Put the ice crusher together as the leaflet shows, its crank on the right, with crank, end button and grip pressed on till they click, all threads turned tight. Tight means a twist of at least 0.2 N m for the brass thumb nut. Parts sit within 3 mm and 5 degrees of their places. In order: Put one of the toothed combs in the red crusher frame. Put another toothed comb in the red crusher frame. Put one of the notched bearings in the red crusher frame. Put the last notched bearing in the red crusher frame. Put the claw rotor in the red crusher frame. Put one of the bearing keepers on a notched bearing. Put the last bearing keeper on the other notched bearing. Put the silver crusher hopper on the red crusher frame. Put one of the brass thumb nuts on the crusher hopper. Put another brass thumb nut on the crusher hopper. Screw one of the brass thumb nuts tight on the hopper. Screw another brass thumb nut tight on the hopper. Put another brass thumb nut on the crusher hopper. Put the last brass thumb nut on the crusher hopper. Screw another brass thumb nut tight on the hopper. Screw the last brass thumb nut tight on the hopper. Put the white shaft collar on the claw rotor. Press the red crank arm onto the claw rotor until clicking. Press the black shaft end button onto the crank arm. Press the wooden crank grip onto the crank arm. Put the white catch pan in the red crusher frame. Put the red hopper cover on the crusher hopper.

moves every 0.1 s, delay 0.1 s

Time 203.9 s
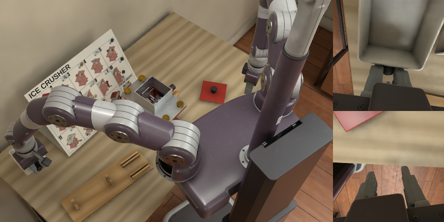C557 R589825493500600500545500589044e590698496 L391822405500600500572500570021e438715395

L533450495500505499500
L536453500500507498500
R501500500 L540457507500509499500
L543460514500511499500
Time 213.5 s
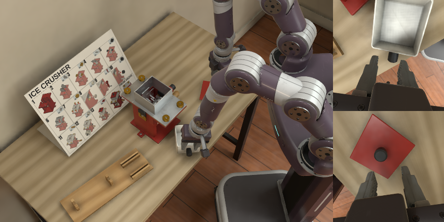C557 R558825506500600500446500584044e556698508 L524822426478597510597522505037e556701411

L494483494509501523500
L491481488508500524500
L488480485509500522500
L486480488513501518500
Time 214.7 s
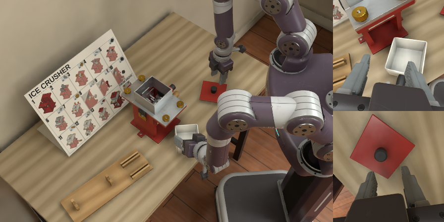C557 R558825506500600500446500584044e556698508 L520813428466561572594528521062e548708387

L512517499507510481500
L511516497504509484500
L508511498502506489500
hold
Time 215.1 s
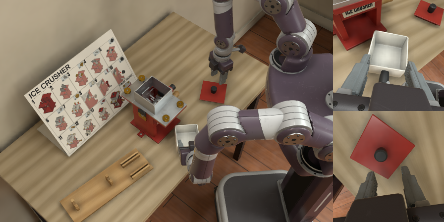C557 R558825506500600500446500584044e556698508 L525820429491559580599503510062e543718381

L502501499
hold
hold
L500499499
hold
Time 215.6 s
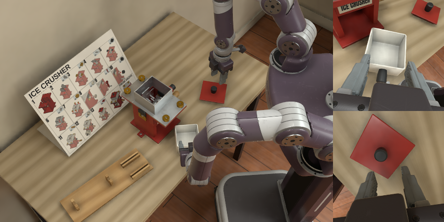C557 R558825506500600500446500584044e556698508 L525821428494559580600499508062e542719381

L500504497501500500480
L499512493
L498521492
L498527495500500501500
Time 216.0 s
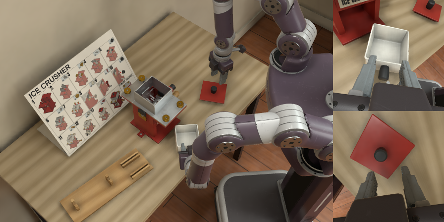C557 R558825506500600500446500584044e556698508 L525825427495559581600498508042e541722380

L500526498
L501521501
L501514502
hold
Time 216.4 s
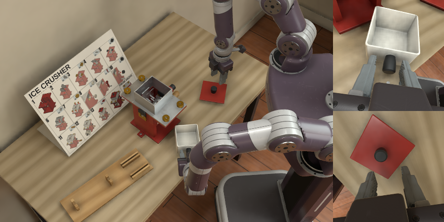C557 R558825506500600500446500584044e556698508 L524835426495558581600499507042e540733379

hold
hold
L501499499500500500460
L501499500500500500460
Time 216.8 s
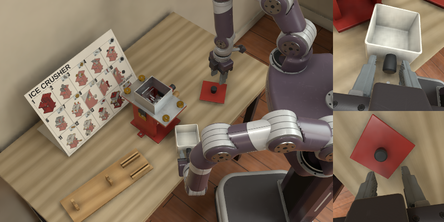C557 R558825506500600500446500584044e556698508 L524836426494559581600499508042e540735379

L500499500500500500460
L501500500500500500490
L501500499500500500490
L501500499500500500490
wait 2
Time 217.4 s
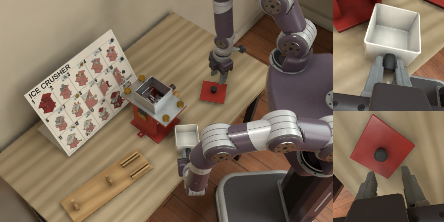C557 R558825506500600500446500584044e556698508 L524836426495558581600499507021e540735379

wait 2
L502494501500496500500
L502490504500491500500
L503491508500484501500
L504494510501478501500
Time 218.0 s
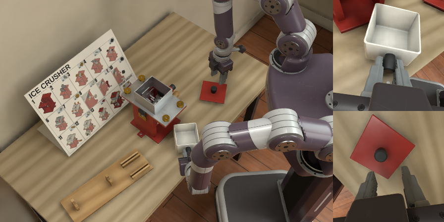C557 R558825506500600500446500584044e556698508 L524834427489559580599499514021e541732380

L504497510501473501500
L505498510500471500500
L506498510500472500500
L504499510500474501500
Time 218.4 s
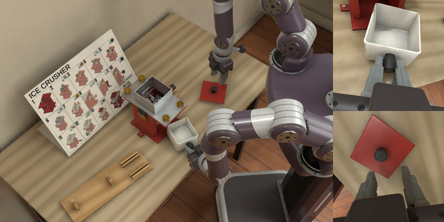C557 R558825506500600500446500584044e556698508 L526833432459558570586499551021e544731391

L497499511500479502500
L490499514500486501500
L486499516500493500500
L483499516
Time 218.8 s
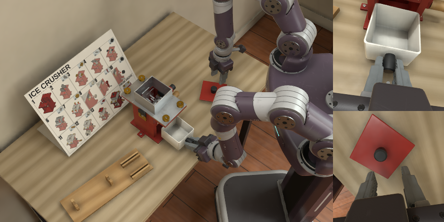C557 R558825507500600500446500584044e556698508 L524833437439558554567500575021e549732409

L478499519
L474500522
L470500525
L469500525
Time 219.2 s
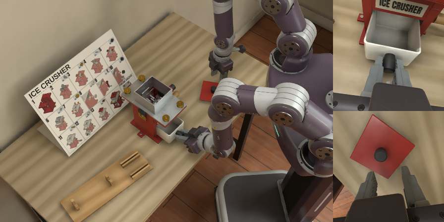C557 R558825506500600500446500584044e556698508 L515833446438558553565500576021e550731415

L475499520
L483499513
L492499506
hold
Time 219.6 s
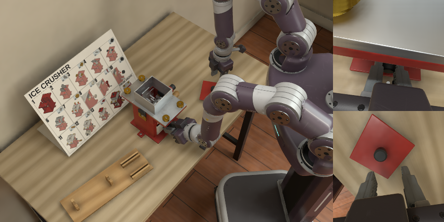C557 R558825507500600500446500584044e556698508 L504834455439558553565499576021e550732418

L499498500
hold
R500499498500500500518 L499498500500500501515
R500496490
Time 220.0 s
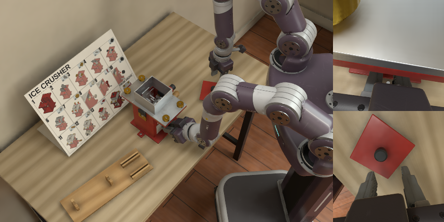C557 R558825506500600500446500584044e556698508 L504834456439558553565499576021e550732418

R499493483500499499500 L500498499
R500495487 L507494494
L514489489500500501508
L520485487501499501500
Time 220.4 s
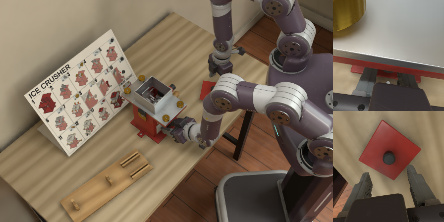C557 R557823502501600500445500584062e554696503 L505832454438558553565500576044e550731418

R501499500 L526485488501498500500
L533491494
L537498500
L534502504500501500500
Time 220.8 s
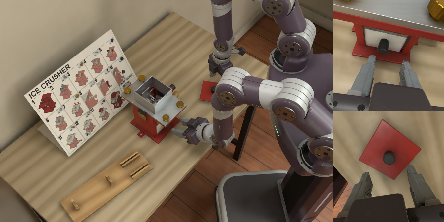C557 R557823502501600500445501584062e554696504 L515827451437558552564500577044e553726419

L526503505500502500500
L515502503
L506501500
hold
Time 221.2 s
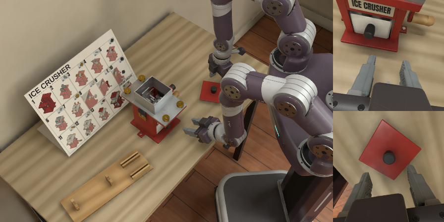C557 R557823502501600500445501584062e554696503 L526829453438558553565500576044e557727424

hold
hold
hold
R501498499e496500503
R501498498e496499502
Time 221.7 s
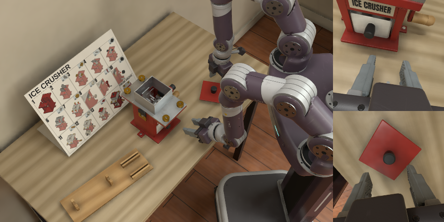C557 R557823502501600500445501584062e554696503 L526829452438558553565500576044e557727424

R501499498e498500501
Re501500500
hold
hold
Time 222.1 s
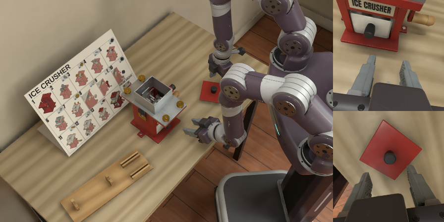C557 R557823501501600500445501584062e553696504 L526829452438558553565500576044e557727424

R497508498500500500484
R493517498
R492523498
R494525498
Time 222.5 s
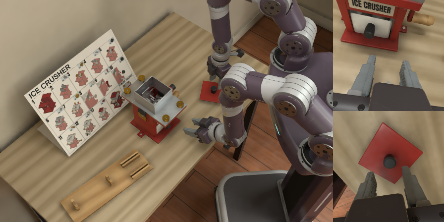C557 R556827501501600499446501584046e551700504 L526829452438558553565500576044e557727424

R498521498
R501516499
R501508499
hold
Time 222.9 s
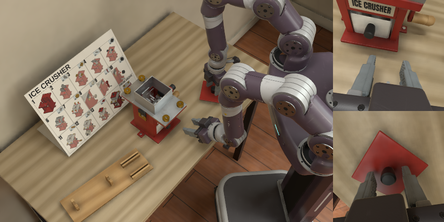C557 R554837501501600499445501584046e547710504 L526829452438558553565500576044e557727424

hold
R501499500500500501460
R501499500500500501460
R501499499500500500471
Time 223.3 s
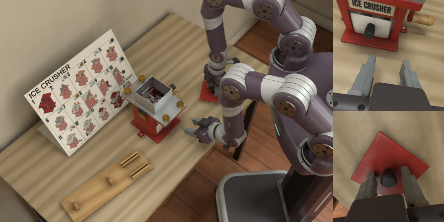C557 R554837501500600499446501584029e547711504 L526829452438558553565500576044e557727424

hold
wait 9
Re553499478
Re556499477
R501497500
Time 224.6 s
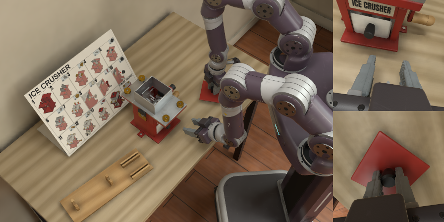C557 R554837501500600499446501584025e547711504 L526829452438558553565500576044e557727424

R500489499501499500500
R498478497501498500500
R494467492501495500500
R488458488501491500500
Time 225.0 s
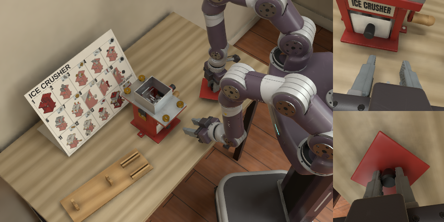C557 R553831500500600500444500583025e548706503 L526829453438558553565500576044e557727424

R483454484500489500500
R479452481500487500500
R476452479500483499500
R474453478500480499500
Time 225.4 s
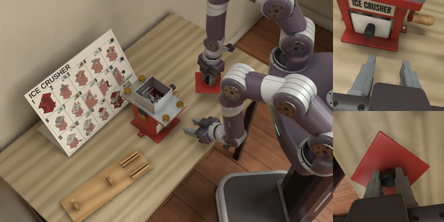C557 R545811493499600500429499571025e553687492 L526829452438558553565500576044e557727424

R472454478501477500500
R473456475500474500500
R470456474499472500500
R467459475499473500500
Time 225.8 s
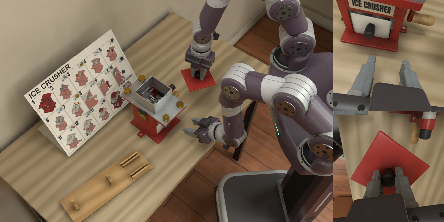C557 R534794485500600502411499546025e562673482 L526829452438558553565500576044e557727424

R464465476499473500500
R462474477499474500500
R465486481499479500500
R471497486499485500500
